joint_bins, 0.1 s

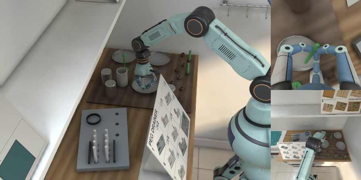R joints 24 48 78 10 58 -60, 522 -202 53, -9 16 -98, 86 51 0, 7, tips 0 -18 133, 8 5 131, -6 5 132. Torso joints 310. Base. Camera 328 1128 1148, 14 -76 -64, -99 -17 -2

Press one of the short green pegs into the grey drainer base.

131 127 126 130 135 128 0 128 128 128 128 128 128 128 128 128 128 128 128 128
